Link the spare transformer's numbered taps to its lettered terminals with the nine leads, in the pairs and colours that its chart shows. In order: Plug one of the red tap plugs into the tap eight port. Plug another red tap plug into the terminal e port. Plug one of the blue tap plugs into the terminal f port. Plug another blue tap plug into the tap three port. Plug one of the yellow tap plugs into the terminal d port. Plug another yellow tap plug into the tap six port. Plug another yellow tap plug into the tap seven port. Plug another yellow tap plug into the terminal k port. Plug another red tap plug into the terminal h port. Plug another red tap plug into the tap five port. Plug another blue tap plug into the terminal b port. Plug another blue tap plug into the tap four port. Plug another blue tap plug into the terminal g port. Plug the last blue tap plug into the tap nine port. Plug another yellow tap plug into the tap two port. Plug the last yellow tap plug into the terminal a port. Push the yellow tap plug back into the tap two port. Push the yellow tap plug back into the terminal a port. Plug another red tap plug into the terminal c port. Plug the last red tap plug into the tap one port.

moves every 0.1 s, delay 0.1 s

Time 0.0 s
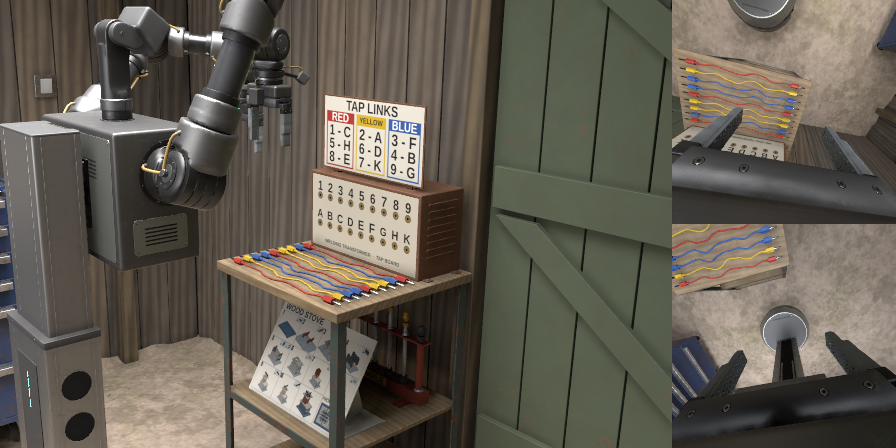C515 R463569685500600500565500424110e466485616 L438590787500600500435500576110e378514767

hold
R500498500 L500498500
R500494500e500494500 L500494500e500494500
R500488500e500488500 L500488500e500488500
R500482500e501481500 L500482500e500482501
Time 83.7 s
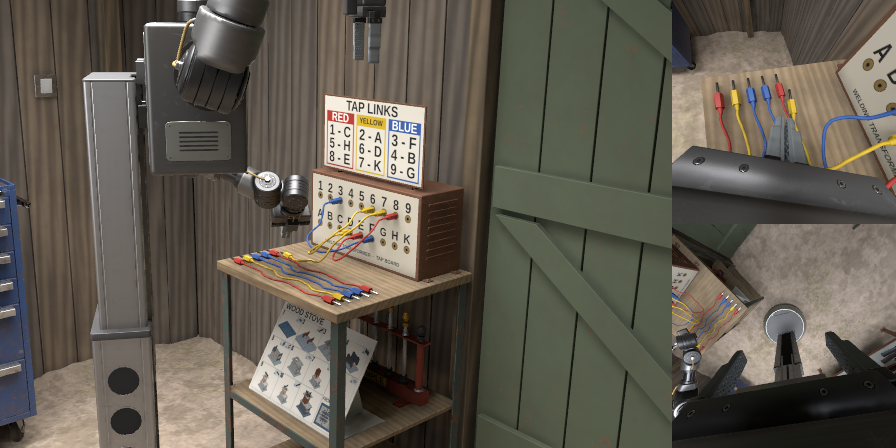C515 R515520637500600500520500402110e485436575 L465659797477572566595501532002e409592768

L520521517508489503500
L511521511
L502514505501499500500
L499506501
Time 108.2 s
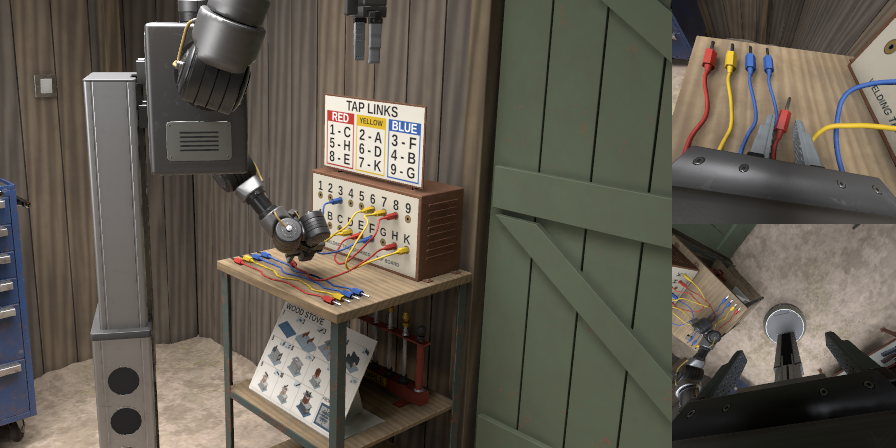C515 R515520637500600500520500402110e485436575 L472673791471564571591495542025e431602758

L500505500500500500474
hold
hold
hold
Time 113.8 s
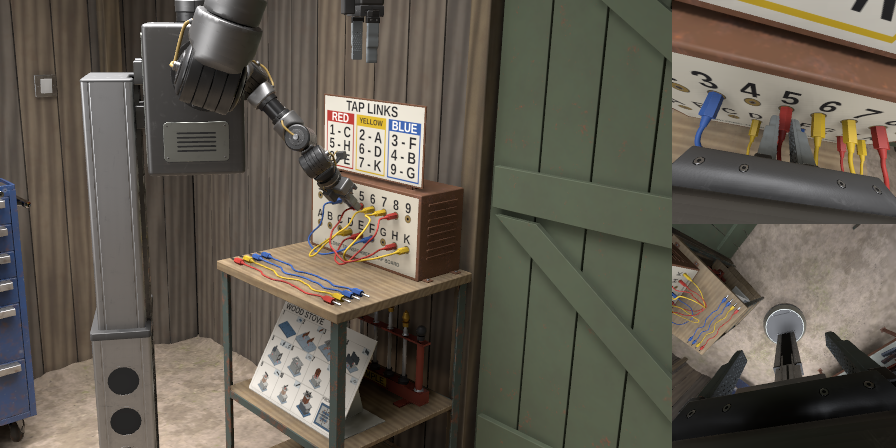C515 R514520636500600500521500402110e485436575 L518634802555570546564500423015e438540796

hold
hold
L505499505501499498500
L499499500501499498511
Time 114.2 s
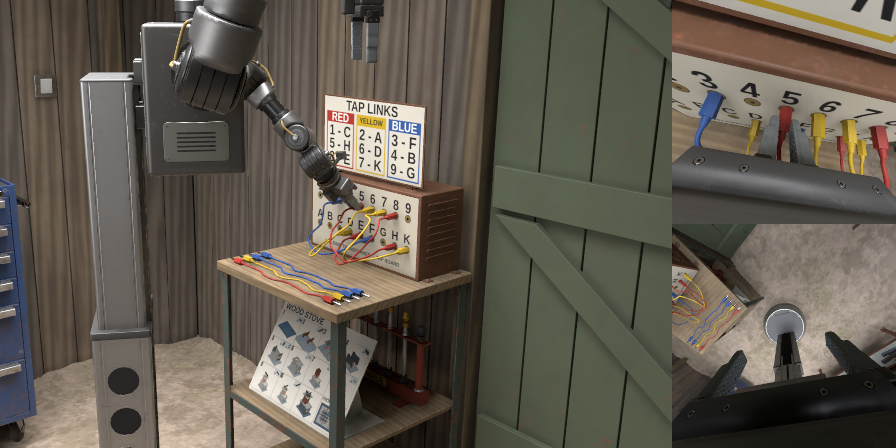C515 R515520636500600500520500402110e485436575 L518634802555570546564500423015e438540796

L499499499501500499500
L499499498
hold
L497498497
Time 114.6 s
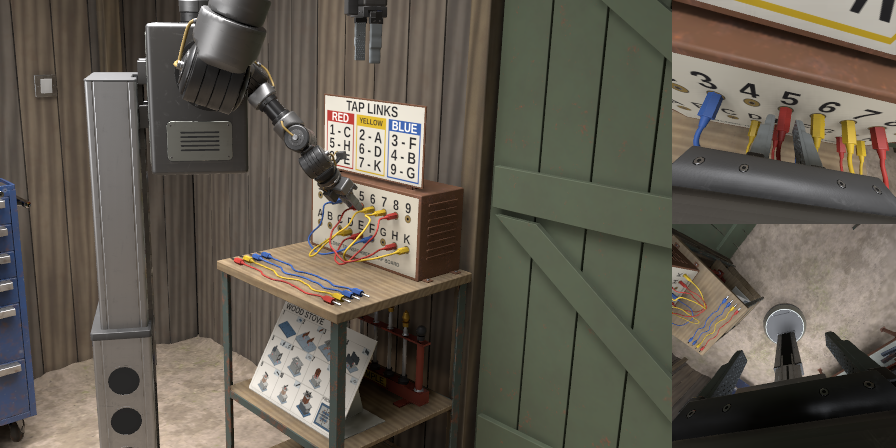C515 R516520637500600500520500402110e485436575 L518634802555569546564500423026e437540796

L491490492
L483480487
L475472482499498500500
L467472481498496501500
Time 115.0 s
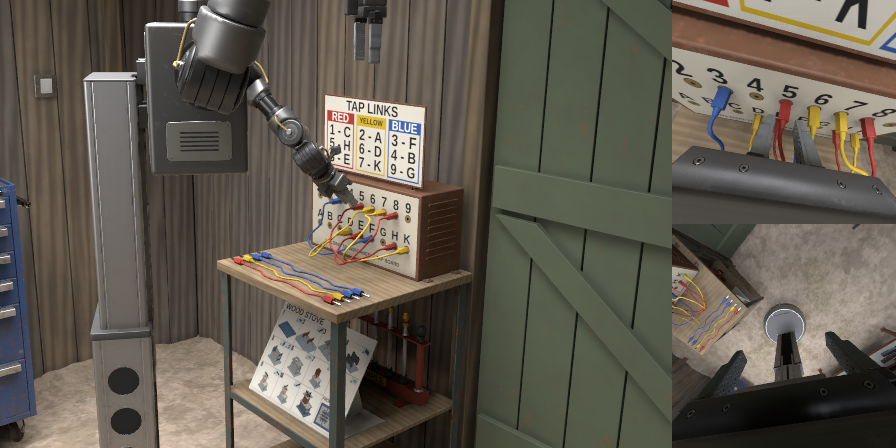C515 R516520637500600500520500402110e485436575 L511627797555570547565500424026e430537797

L458482488495490503500
L449496498491484506500
L447508508489479508500
L447516513488477508500
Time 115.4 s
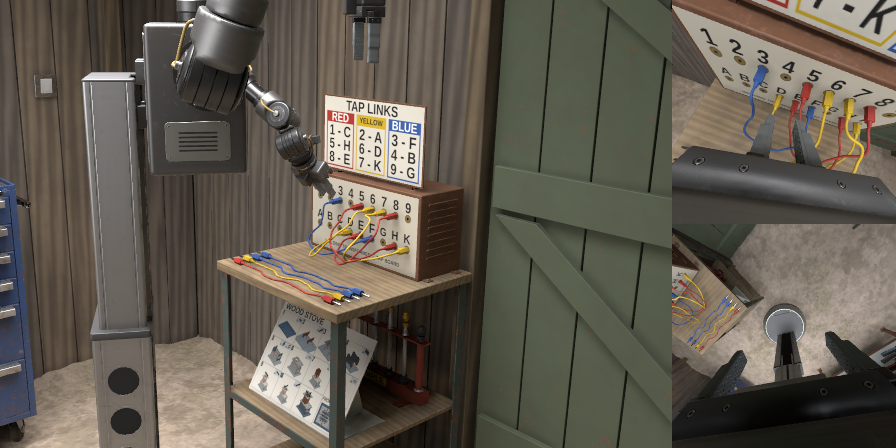C515 R515520636500600500520500402110e485436575 L492624795541578548578497438026e421532798

L448521515489475508500
L450522513491473508500e506500501
L457522511495472507500e520504500
L466523508500472505500e533509499
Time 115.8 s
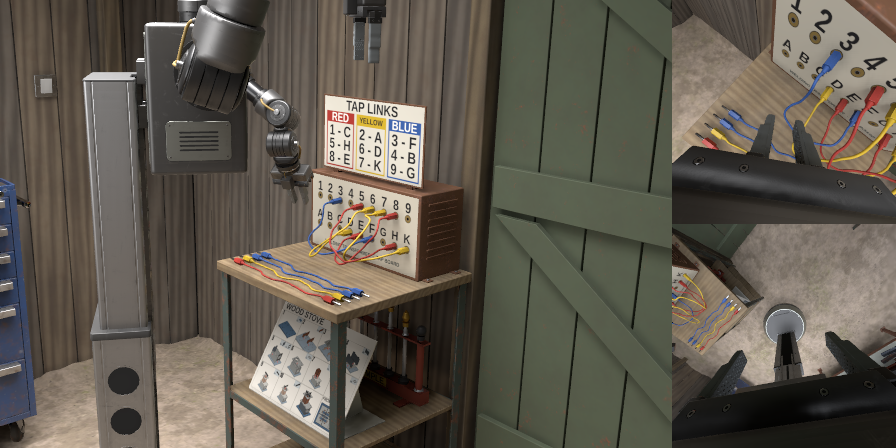C515 R515520637500600500520500402110e485436575 L473632800516586548595500469026e422532798

L476525506504472504500
L484525504508472504500
L489525503510473504500
L491524502511474503500
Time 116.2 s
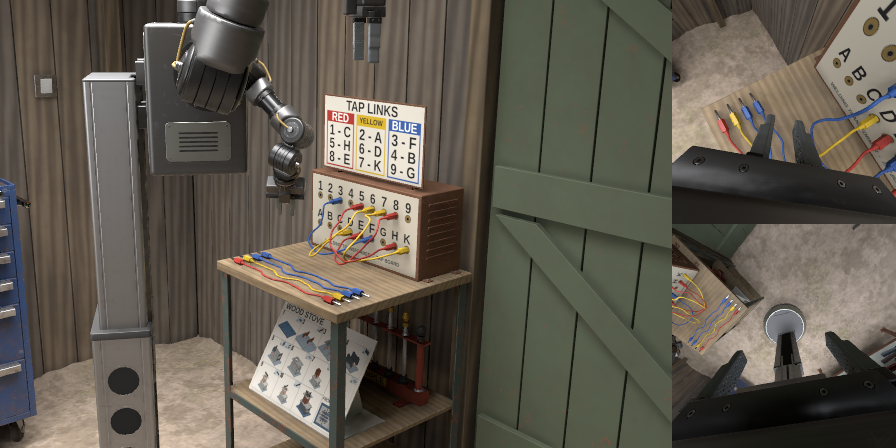C515 R515520637500600500520500402110e485436575 L465642802492582557600505507026e442541795

L490524501512473503500e556529477
L490523500512473503500e552527474
L491523501511474503500e547526472
L491524501511475503500e537528472
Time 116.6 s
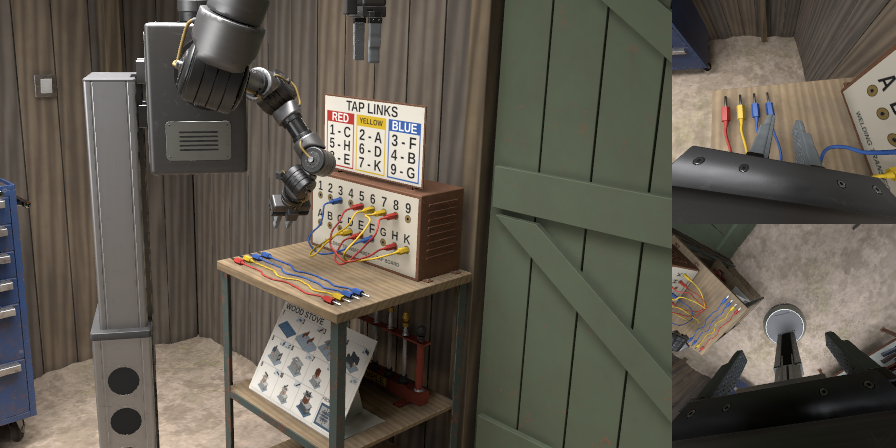C515 R515520637500600500520500402110e485436575 L461652803467572561590504544026e462552785

L492528502510478502500e527532473
L492532503508483501500e517534474
L492532504504490501500
L495527504
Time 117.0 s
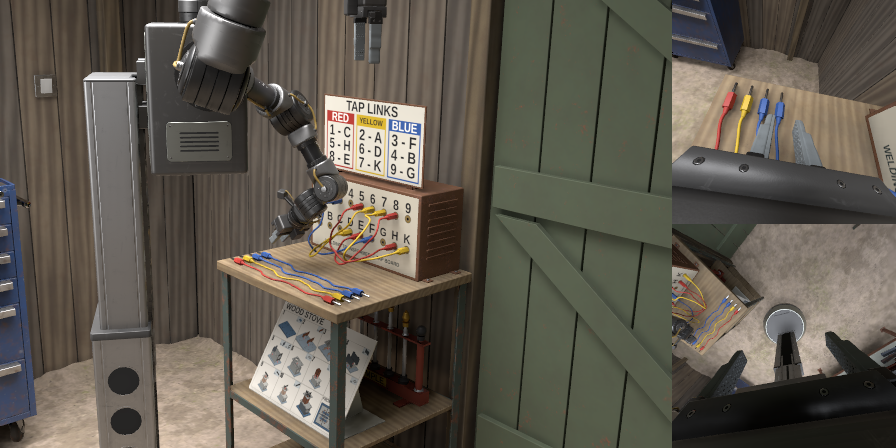C515 R516520637500600500520500402110e485436575 L458664804450564558576500565026e471565775

L497517503
hold
hold
hold
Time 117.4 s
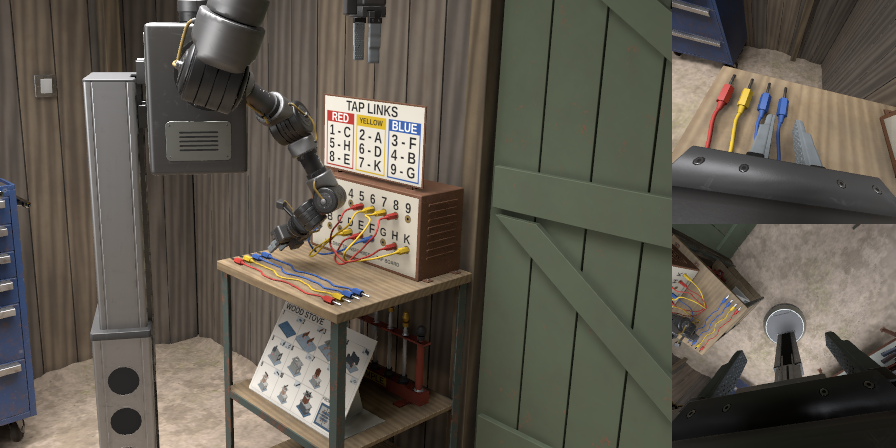C515 R515520637500600500520500402110e485436575 L457668805450564558576500565026e470568773

hold
hold
L493502507500499499500
L486504514
L483507517500498500500
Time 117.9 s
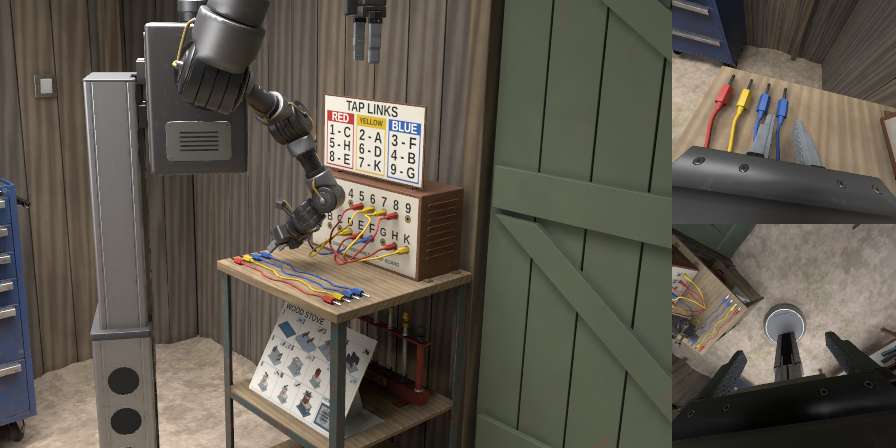C515 R516520637500600500520500402110e485436575 L454669808450564558575500566026e468568774

L486511514
L491516509
L496516505
L499511501
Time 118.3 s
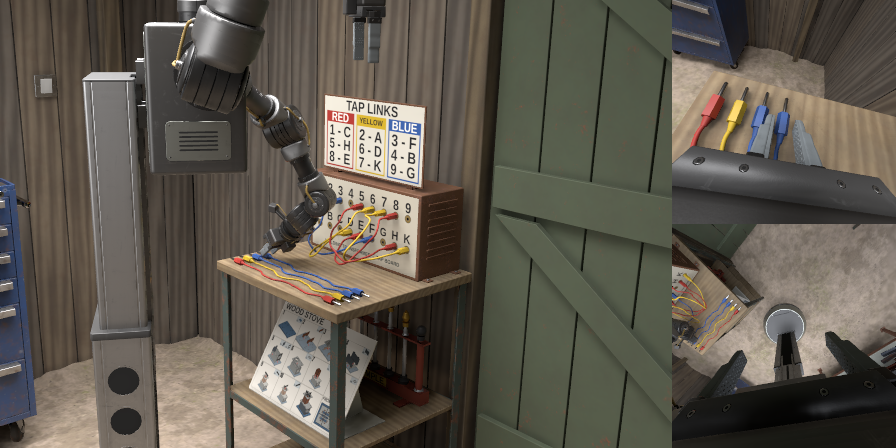C515 R515520637500600500520500402110e485436575 L450675812449564557574500567026e466573773

L500504500500500499474
hold
hold
hold
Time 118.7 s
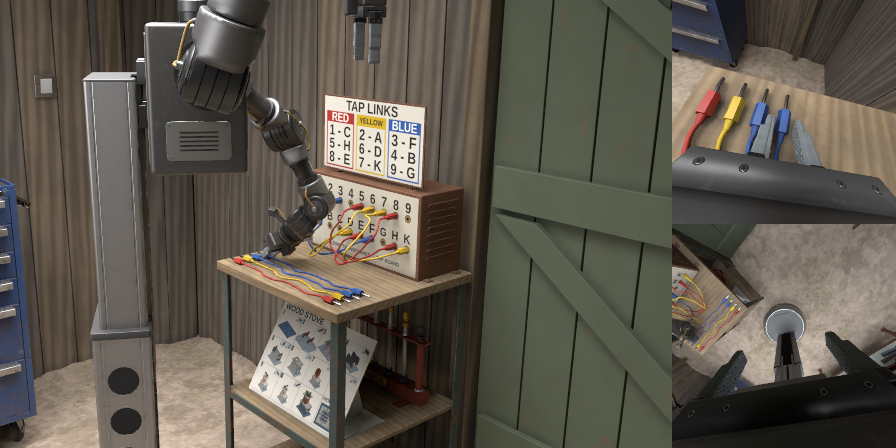C515 R515520637500600500520500402110e485436575 L450676812449565557574500567018e466573772

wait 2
L500498500
L500487500
L500474500499501500500
L502462500496507498500
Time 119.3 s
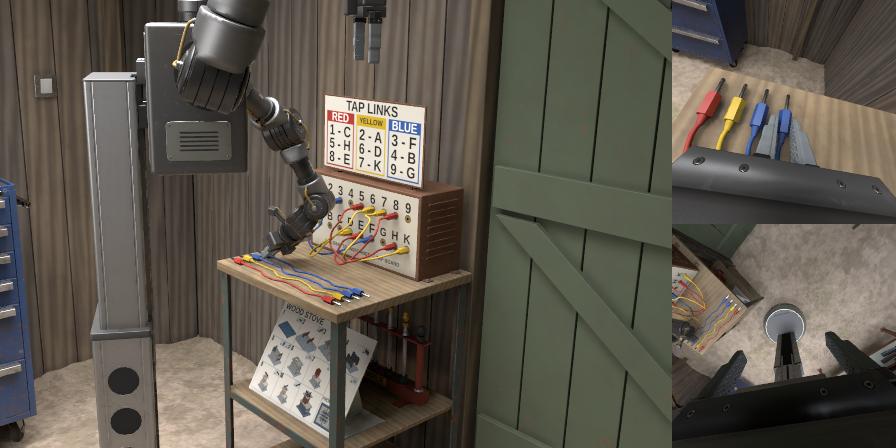C515 R516520637500600500520500402110e485436575 L450673812450565557575500567017e465569776

L504456499491513496500
L505452499487519494500
L506454499485521493500
L507456498485522493500e431451531
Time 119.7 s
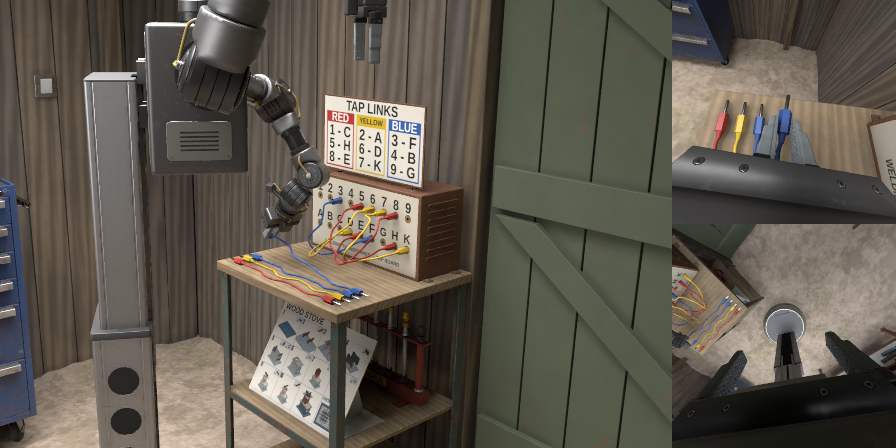C515 R516520637500600500520500402110e485436575 L452655812465575556587503550017e450546792

L508458498487523493500
L510464499491526493500
L512472499495527494500
L513483499501528495500
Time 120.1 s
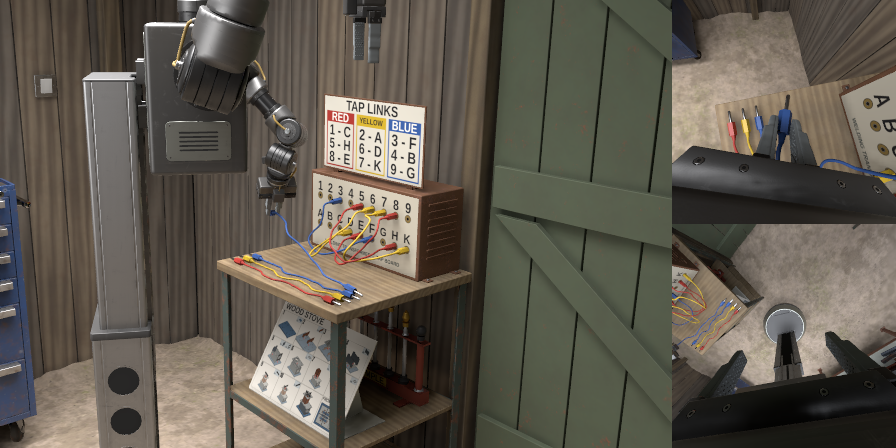C515 R515520637500600500520500402110e485436575 L456639811491586550598500518017e423533798

L514492499505528496500
L514499499508527496500
L514503499509526496500
L513504499510525496500
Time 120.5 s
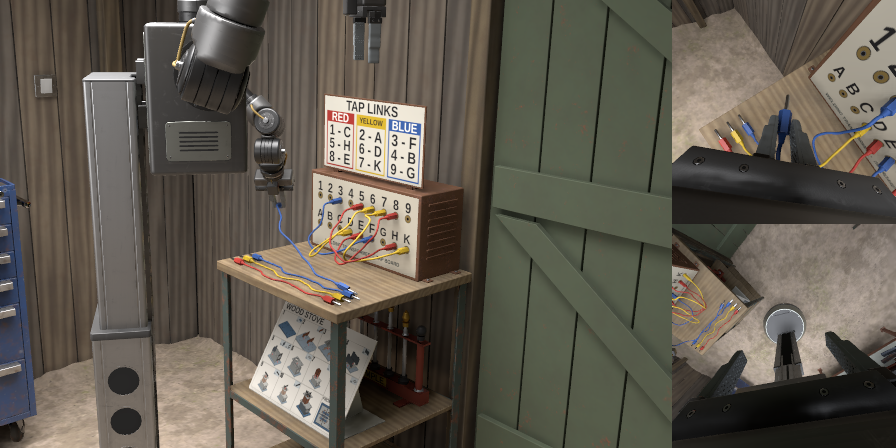C515 R515520637500600500520500402110e485436575 L462636810516582555598495480017e410531797

L512503499510525496500
L511503500511525496500
L512503501511526495500
L516507503511525496500e511517499
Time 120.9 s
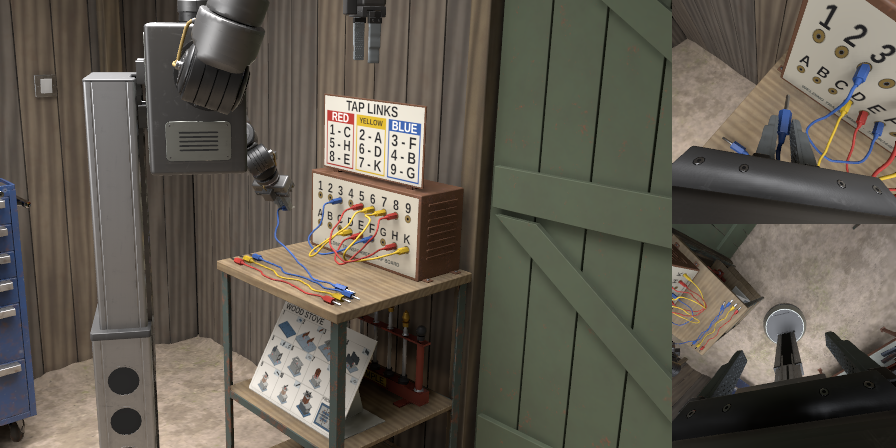C515 R515520637500600500520500402110e485436575 L467638810539573556585495447017e408533797

L520512506510524496500e513522499
L523521511507517497500e516526498
L525525517504509498500e521524498
L526528520
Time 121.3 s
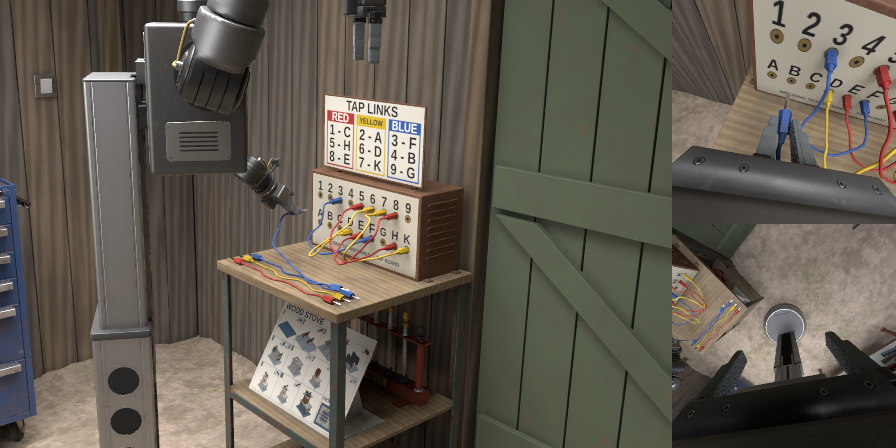C515 R515520637500600500520500402110e485436575 L475643813558564550566499425017e415542796

L525526521501501500500
L522525519
L518521516
L511513510
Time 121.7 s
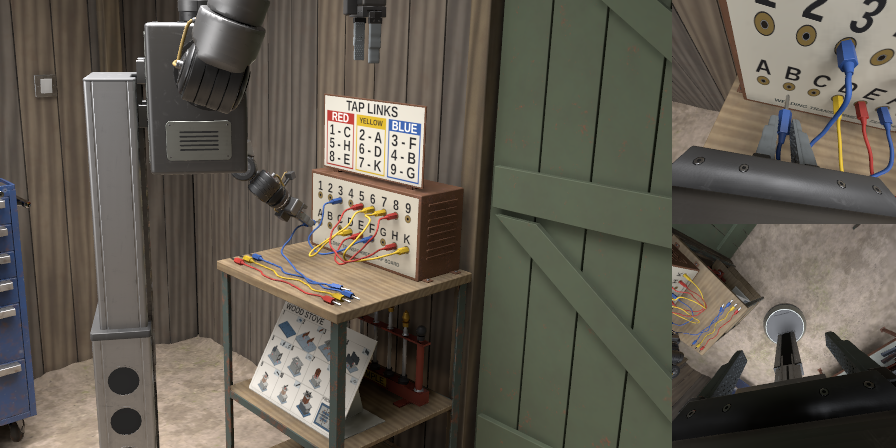C515 R516520637500600500520500402110e485436575 L485654821559563550565500424017e424550795

L504505504
hold
hold
hold
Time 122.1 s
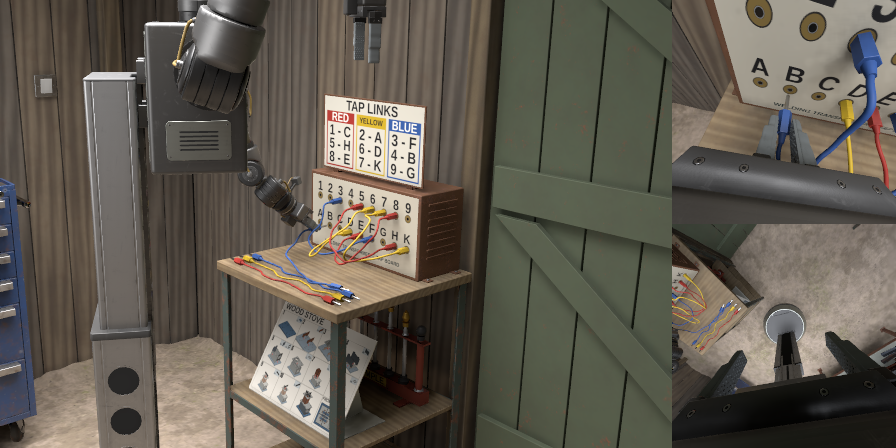C515 R515520637500600500520500402110e485436575 L487657823558564550565500424017e425552794

L502500501499501501500
L505500503
L507500505
L508499506
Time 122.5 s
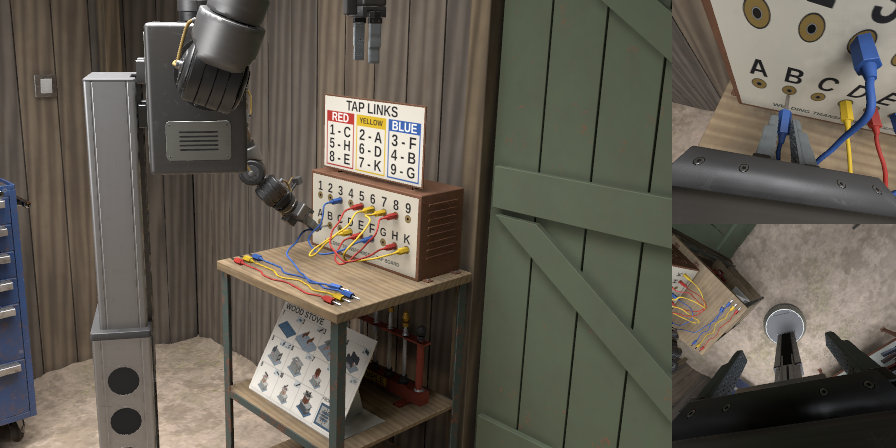C515 R515520637500600500520500402110e485436575 L488657824558565549565500424017e426551794

L510499508
L513499510
L514500512
L514499512501501499500
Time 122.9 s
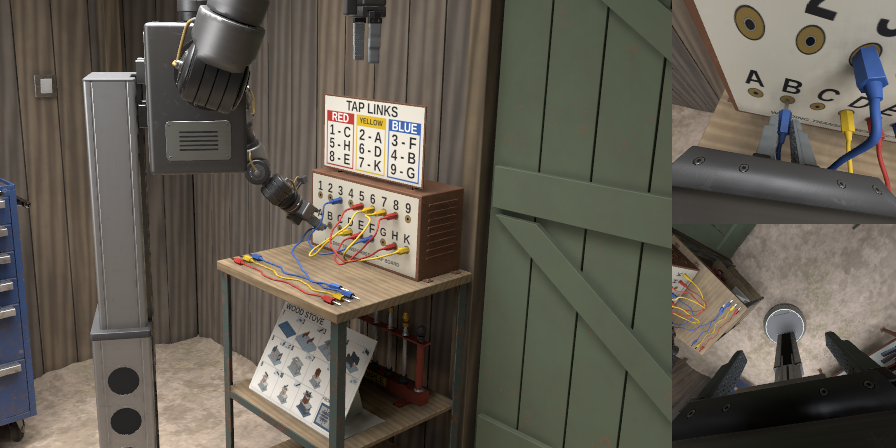C515 R515520637500600500520500402110e485436575 L492657827558565549565500424017e428552794

L515499513
L518499516
L518499516502499497500
R505501504 L517499514
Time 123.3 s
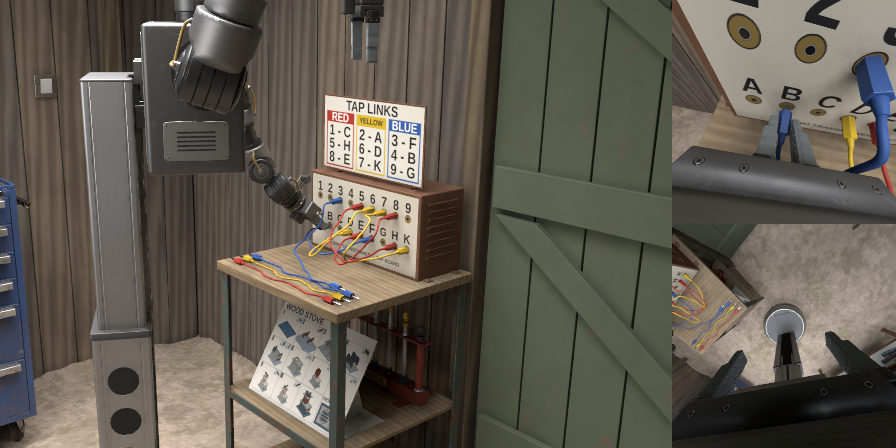C515 R514519636500600500521500402110e485436575 L494657829558566548563500423017e429553794

hold
hold
hold
hold
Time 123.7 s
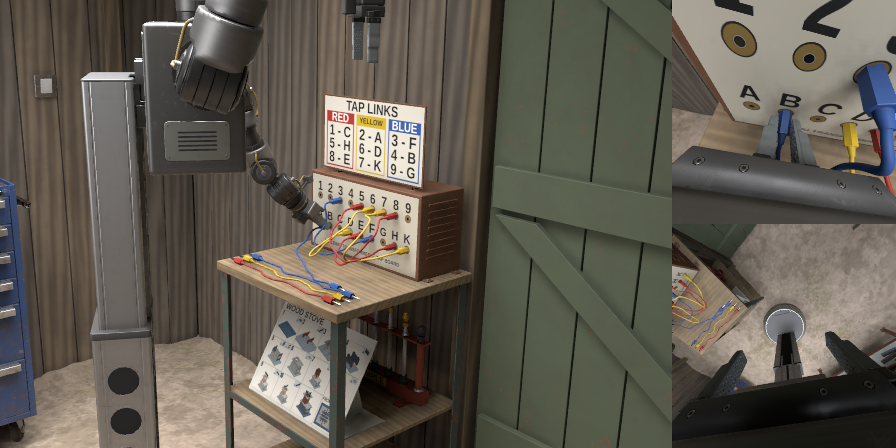C515 R515520636500600500521500402110e485436575 L495657830558565549564501423017e430553794

L504499503500499499500
L499499498500499499510
L498499497500500499509
R500500499
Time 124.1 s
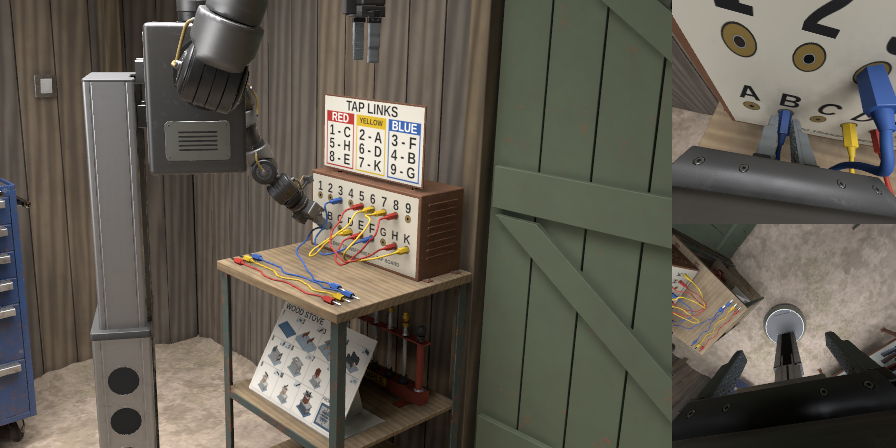C515 R516520637500600500520500402110e485436575 L495657830558564549564500423019e429553794

L498498498
R498500499 L496497498
L490490493
L482482486
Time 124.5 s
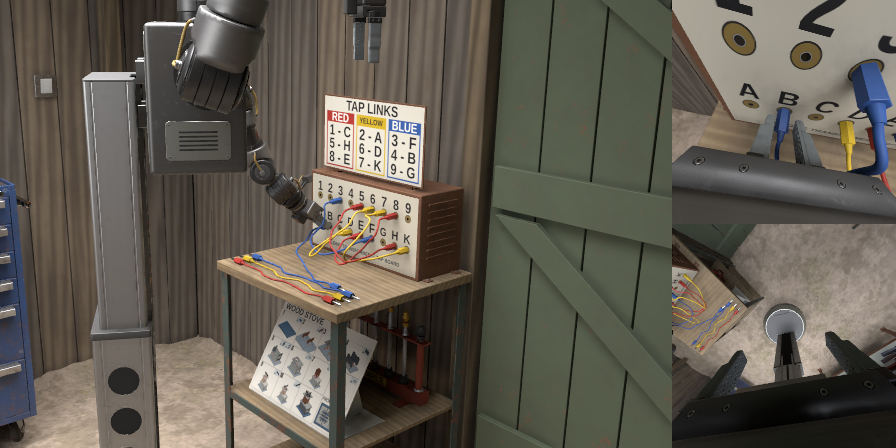C515 R515520636500600500520500402110e485436575 L494656829559564549564500423026e427551794

L475473480
R499499498 L472468475
L470465473
L470465473
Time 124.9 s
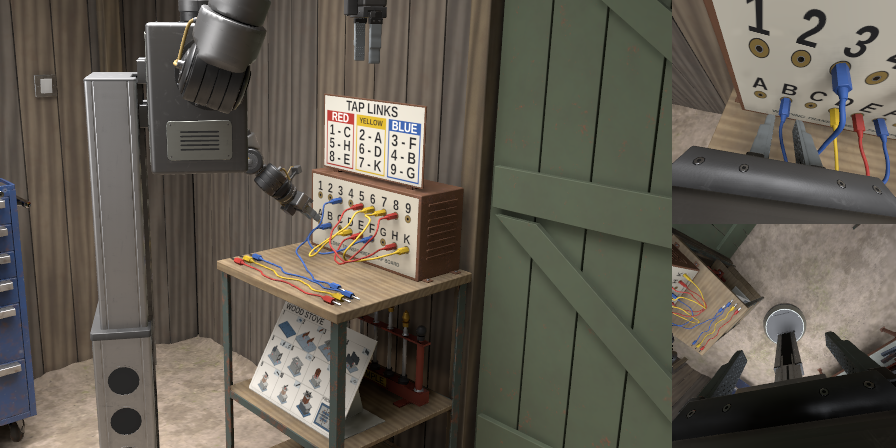C515 R515520637500600500520500402110e485436575 L484645821559564549564500423026e415540797

L472467472499502500500
L478469470499505501500
L495478467499514503500
L511487464499522505500
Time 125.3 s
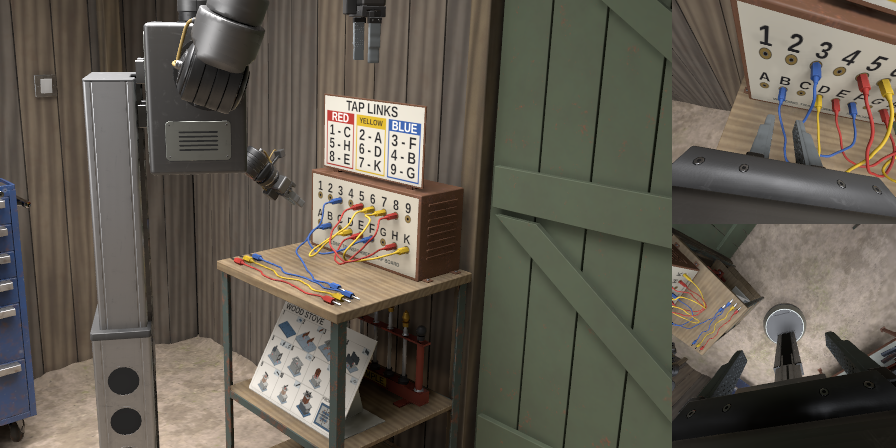C515 R515520637500600500520500402110e485436575 L473631809560566546561500420026e404530797

L524496464499527506500
L529500465499528507500
L531502466498528507500
L530502467498527507500
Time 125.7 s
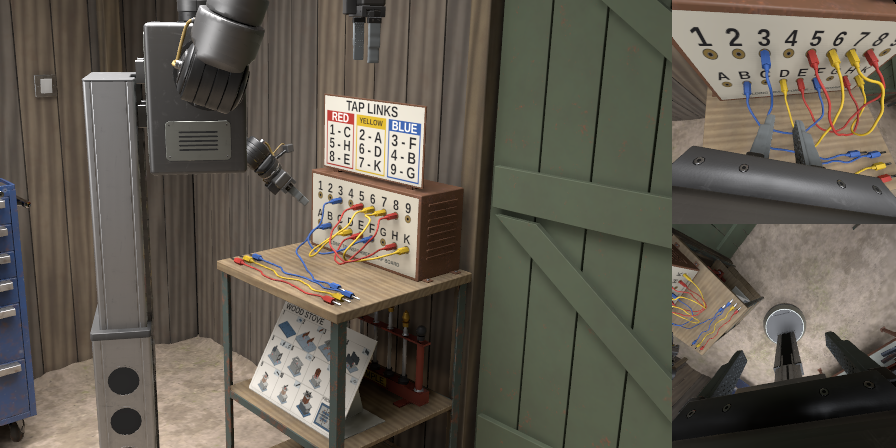C515 R515520637500600500520500402110e485436575 L483630794566572521527504404026e404528797

L528503467498528506500
L528503467498528506500
L524507467498528505500
L520511467498528503500
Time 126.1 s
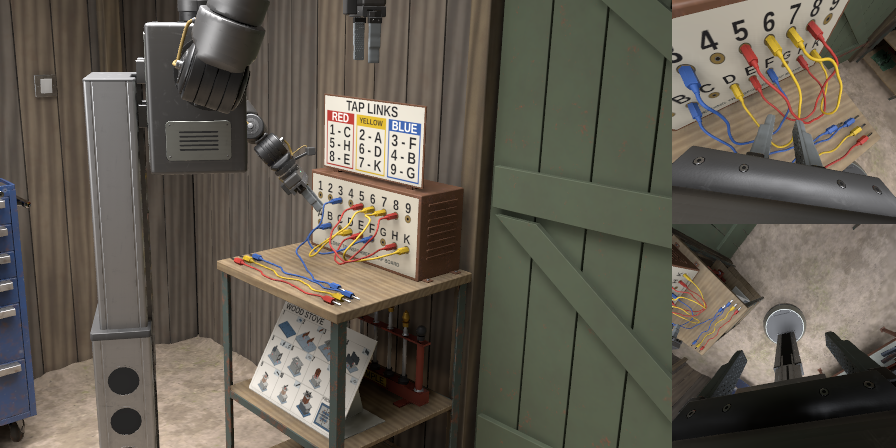C515 R515520637500600500520500402110e485436575 L495631781563577494488502401026e411532797

L513518468497528500500
L507523469496528498500e528518500
L500529471495527495500
L497532472495526493500
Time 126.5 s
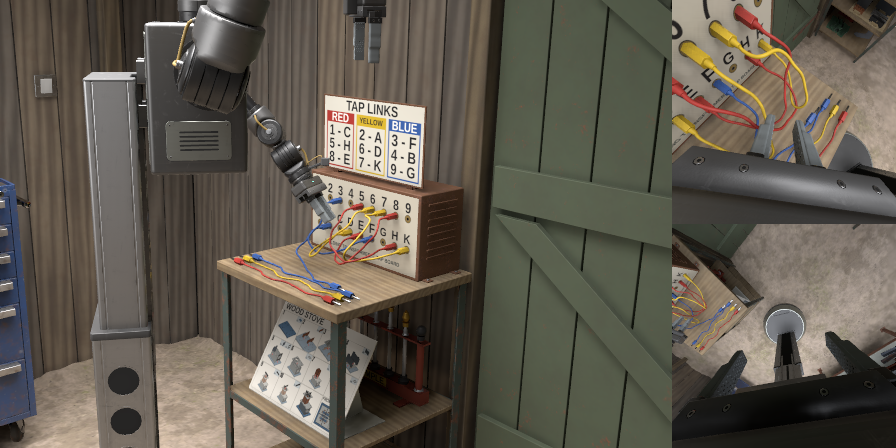C515 R515520637500600500520500402110e485436575 L499639768555576467450498413026e421539797

L492536471494526493500
L493536472494526493500
L495538475495522494500
L498539478496517495500
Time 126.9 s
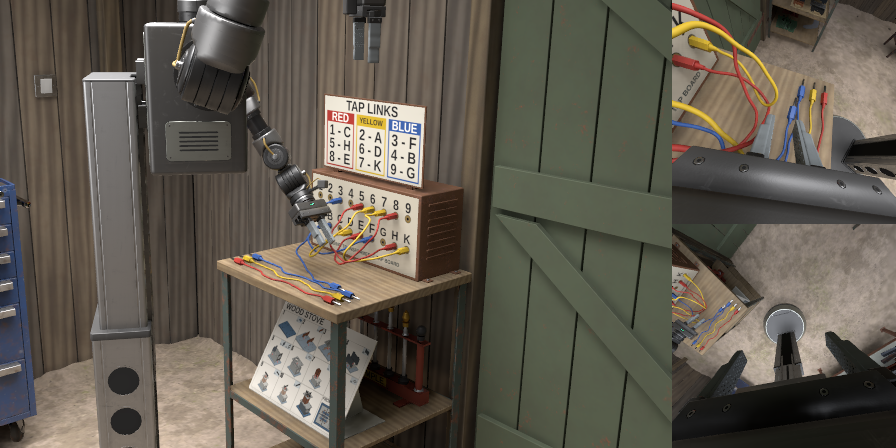C515 R515520637500600500520500402110e485436575 L497654756545567442422498437026e433552794

L501535485498509497500
L502529491
L502517496
L500507498
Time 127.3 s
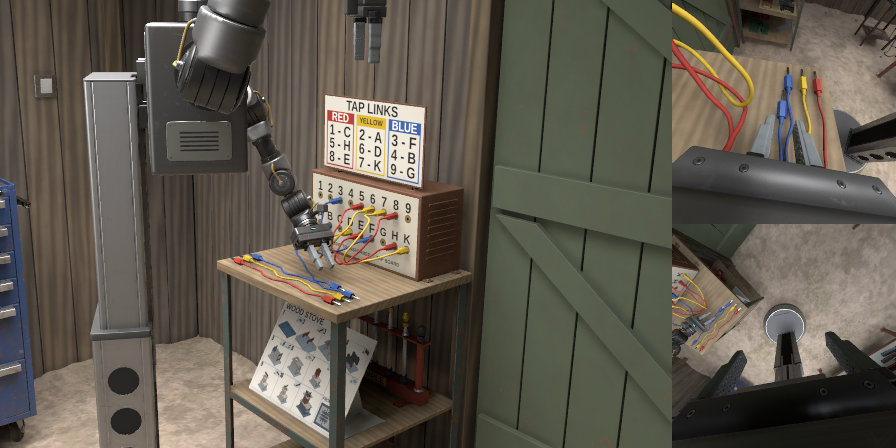C515 R516520637500600500520500402110e485436575 L497667751541564435415500447026e439563788

hold
L500500500
hold
hold
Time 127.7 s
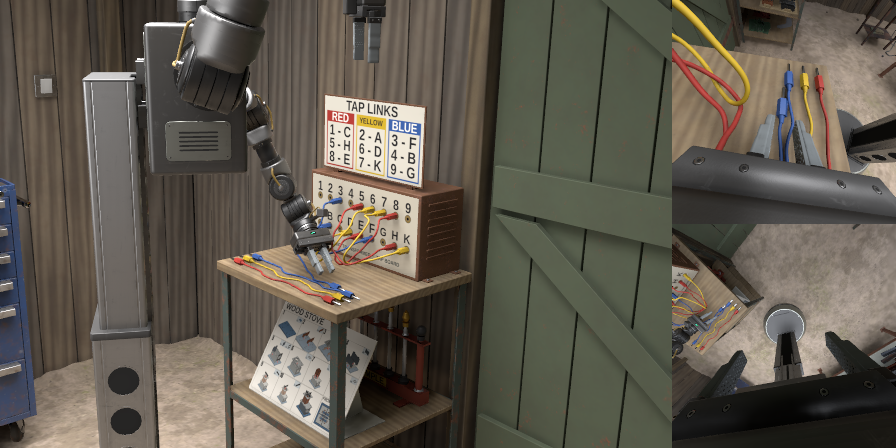C515 R515520637500600500520500402110e485436575 L497668751541564435415500447026e439563788

hold
hold
L505501495500495500500
L510503489500491500500
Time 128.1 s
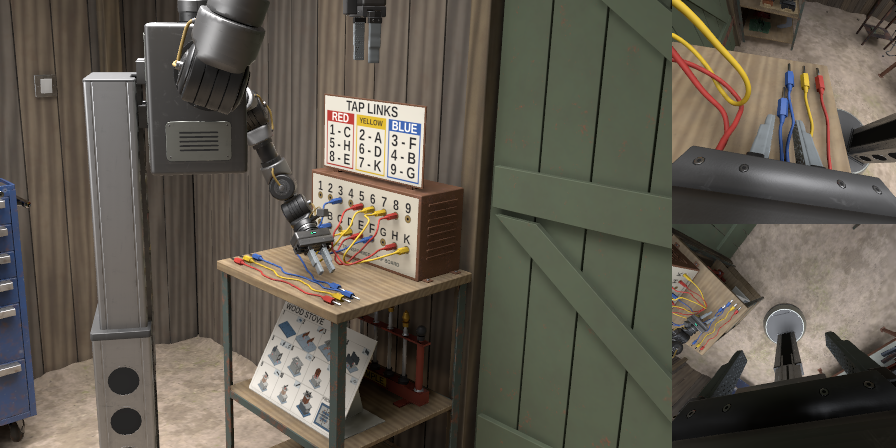C515 R515520637500600500520500402110e485436575 L498668750542564436417500445026e439564788

L513505483500492500500
L514506483
L510510487500499500500
L506513493500499500500
